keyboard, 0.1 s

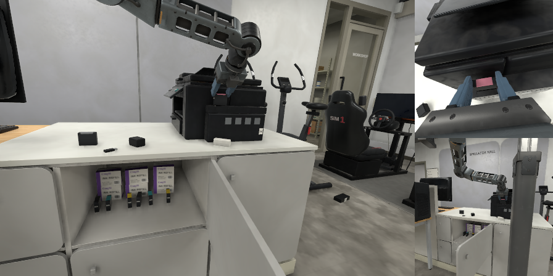R 52 -6 731, -23 64 73, 95 1 30, 51. Camera 480, 1 24 97, 100 -5 0

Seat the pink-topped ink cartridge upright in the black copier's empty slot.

> f2 x5
